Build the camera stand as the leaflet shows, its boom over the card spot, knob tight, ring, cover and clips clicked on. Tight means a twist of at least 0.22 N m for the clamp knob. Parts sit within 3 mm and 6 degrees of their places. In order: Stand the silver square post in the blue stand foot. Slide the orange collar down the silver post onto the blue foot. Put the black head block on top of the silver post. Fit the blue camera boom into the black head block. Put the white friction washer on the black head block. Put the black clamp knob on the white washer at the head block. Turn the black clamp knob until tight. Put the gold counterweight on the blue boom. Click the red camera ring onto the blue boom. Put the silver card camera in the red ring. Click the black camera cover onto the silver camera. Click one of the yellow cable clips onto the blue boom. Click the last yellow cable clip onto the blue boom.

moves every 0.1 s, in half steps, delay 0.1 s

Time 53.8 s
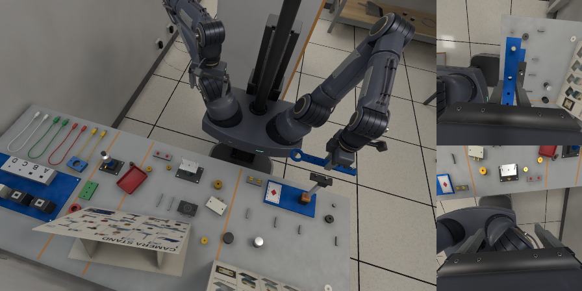C558 R505665411500600500404500530110e473620482 L608678343500600501471500404025e638599414

L491526469
L497522488
L499518498
L500514500
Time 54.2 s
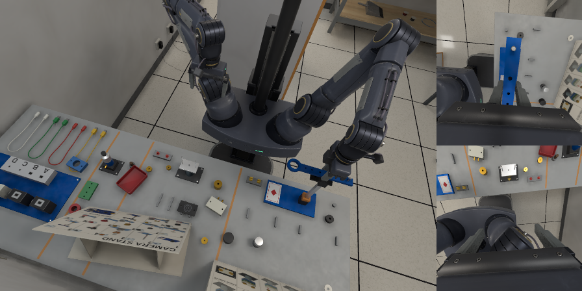C558 R505665411500600500404500529110e473620482 L607684337500600500471500404025e637598404

L500514500
L500518500
L501522502
L501522502
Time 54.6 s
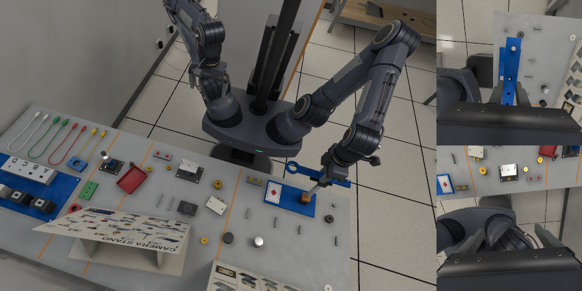C558 R505665411500600500404500529110e473620482 L607687337500600500471500404025e636598403

L501518502
L500510500
L500502500
hold
hold
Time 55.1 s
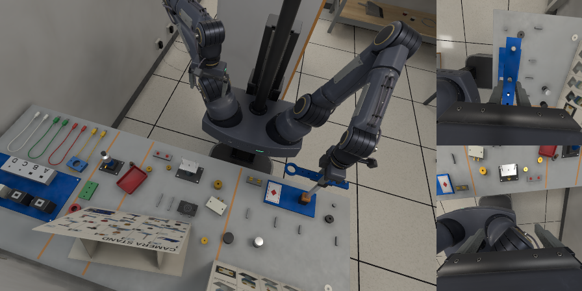C558 R505665411500600500404500529110e473620481 L607690337500600500471500404025e636598402

L501504502500500500515
hold
hold
hold
L500498500
